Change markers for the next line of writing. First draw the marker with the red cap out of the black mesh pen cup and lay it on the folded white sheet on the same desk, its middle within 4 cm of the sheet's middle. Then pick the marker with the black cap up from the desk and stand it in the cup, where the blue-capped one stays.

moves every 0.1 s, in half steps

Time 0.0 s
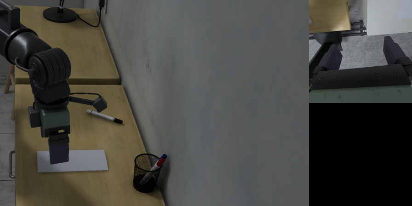C532 R473669462509599496536493407094e451621482

R500500500500500500486
R511500509504500496500
R526498522511498491473
R548496542519498484500
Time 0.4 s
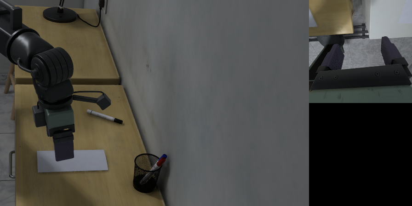C532 R477669466514599502536497407077e452621482

R572490562528496476469
R585482575533496469500
R585474575535496467484
R583468575535494469500
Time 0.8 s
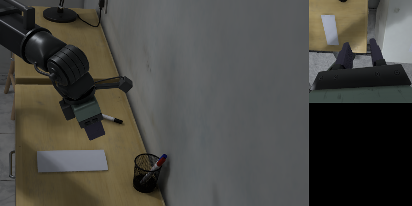C532 R492666479532592522539509408040e458621485

R583462575535494469489
R583456573535496469500
R580452571533498469500
R580448569533498469500
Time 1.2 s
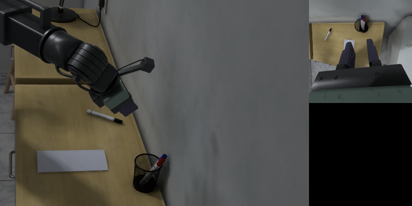C532 R512656497551572547546523414029e466621489

R578444568533498469500
R572442566534498471500
R565444561532500475500
R554452548526500480500
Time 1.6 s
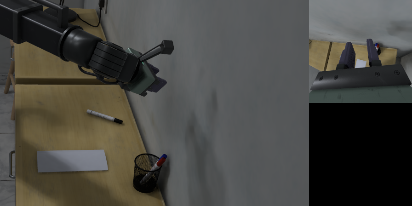C532 R527644511562548561552533421029e475621494

R539464533519500484500
R522478518511500491500
R507490507
hold
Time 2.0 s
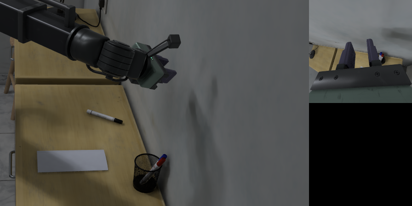C532 R531641514565540565554535424029e478621496

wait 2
R500502500
R500508500e500508500
R500516500e500518500
R500526500e500526500
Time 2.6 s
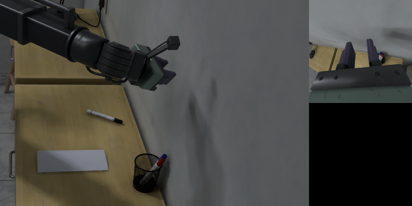C532 R531642514565540565554535424029e478623496

R500532500e500534500
R500540500e500538500
R500546500e502542500
R500554500e502544502
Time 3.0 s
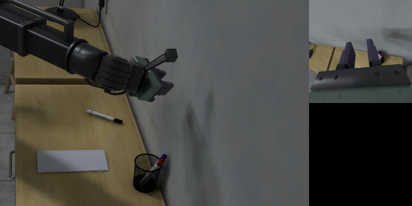C532 R531649514565541564554535424029e478631496

R500556500e502544502
R500554500e502544502
R500550500e500544500
R500550500e500544500
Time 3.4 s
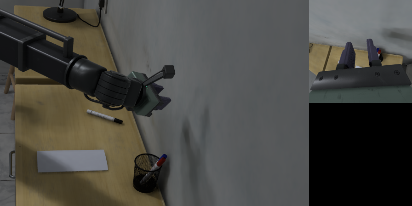C532 R531661514564542564554535423029e479641496

R500550500e500544500
R500550500e500544500
R500550500e500544500
R500550500e500544500
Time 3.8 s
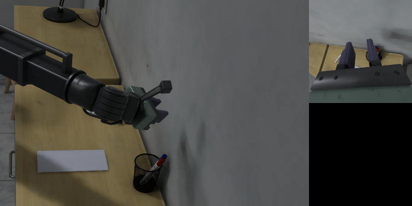C532 R531670514564542564554535423029e479651496

R500550500e500544500
R500550500e500544500
R500550500e500544500
R500550500e500544500
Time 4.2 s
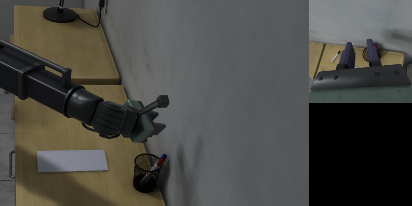C532 R531680514564542564554535423029e479661496

R500550500e500544500
R500550500e500544500
R500548500e500544500
R500550500e500544500
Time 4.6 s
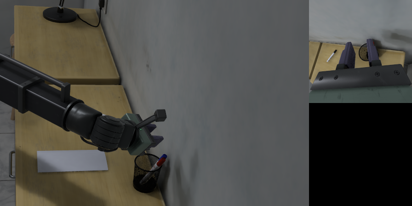C532 R531691514564542564554535423029e479671496

R500550500e500544500
R500550500e500544500
R500548500e500544500
R500550500e500544500
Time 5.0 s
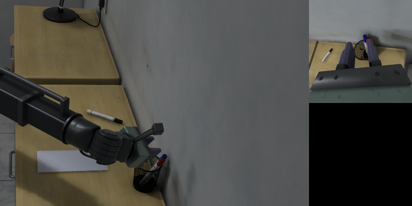C532 R531701514564542564554535423029e478681496

R500550500e500544500
R500550500e502544500
R500548500e500544500
R500544500e500544500
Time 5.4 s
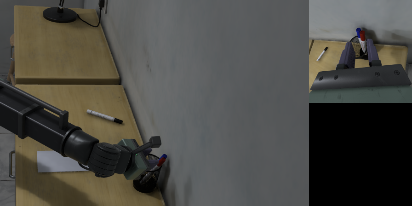C532 R531711514564542564554535423029e478691496

R500536500e498542498
R500528500e500532498
R500516500e500518500
R500506500e500508500
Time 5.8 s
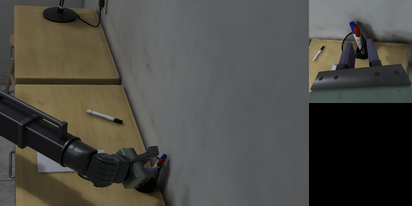C532 R531718514565540565554535424029e478698496

hold
hold
R508500505
R515500513502500500500
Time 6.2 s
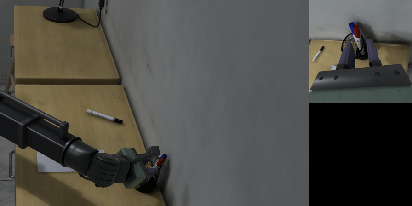C532 R532718515565540565554535424029e479698496

R524498520502502500500
R528496524502502500500
R530496524502502500500
R526498522502502500495
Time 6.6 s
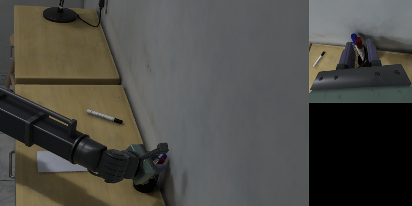C532 R538717520566539564553537424029e484698500

R519498516502500500500
R513498511502500500500
hold
hold
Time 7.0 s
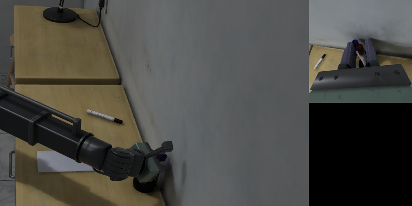C532 R541717522566539565553538424024e487698502

R500500500500500500476
hold
hold
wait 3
R500498500
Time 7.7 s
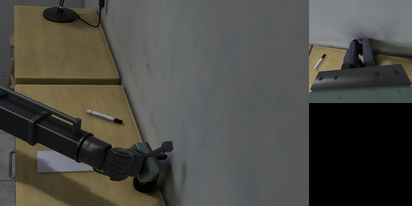C532 R541717522566539565553538424014e487698502

R500488500e500490500
R500474500e500474500
R500460500e500462500
R500452500e498456500
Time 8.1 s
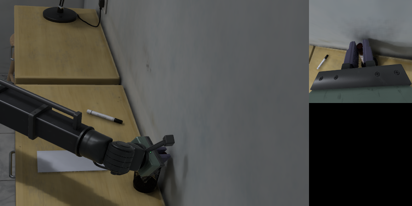C532 R541710522566539565553538424014e487693502

R500442500e498456498
R500444500500500500500e498456498
R500446500e498456500
R500448500e498456500
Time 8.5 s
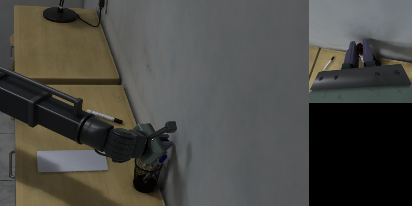C532 R541699522566537565553538424014e486683502

R500450500e498456500
R500450500e500456500
R500450500e500456500
R500450500e498456500
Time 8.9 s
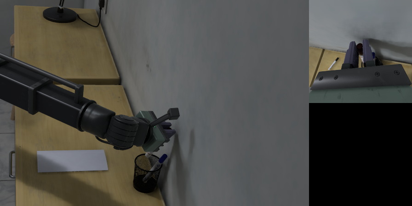C532 R541689522566537565553538424014e486673502

R500450500e498456500
R500452500e500456500
R500458500e500456502
R500470500e500464502
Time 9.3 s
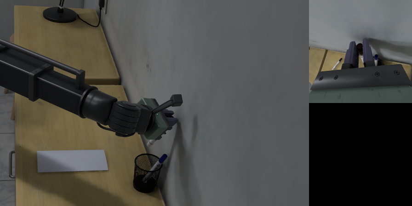C532 R541680522566538565553538424014e486663502

R500486500e500482502
hold
hold
hold
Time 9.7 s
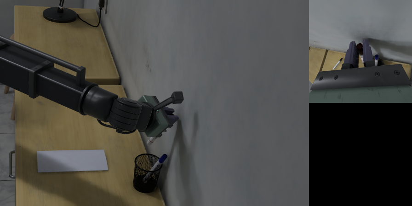C532 R541679522566539565553538424014e487661502

R489514509492500505500
R474532522483498511500
R455550534469494519500
R441566541460492524500
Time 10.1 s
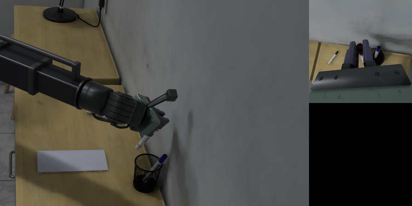C532 R534687528560555559552530420014e483661508

R436568546454490528500
R433564544454488528500
R433558544456486526500
R433552542456484526500
